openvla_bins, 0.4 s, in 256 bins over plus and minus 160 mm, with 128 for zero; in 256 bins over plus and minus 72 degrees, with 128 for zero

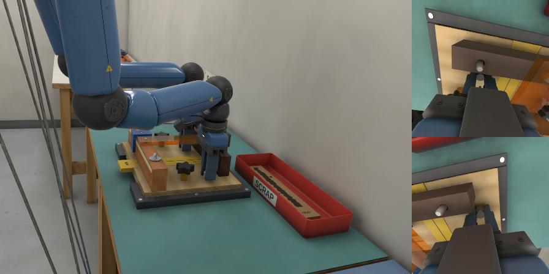R 7 96 954, -10 94 33, 36 34 -87, 21. L -66 27 1129, -10 94 33, 35 35 -87, 21. Base. Camera 1326, 10 -94 -33

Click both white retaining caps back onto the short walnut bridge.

128 124 126 128 128 128 33 128 124 126 128 128 128 33 128 128 128
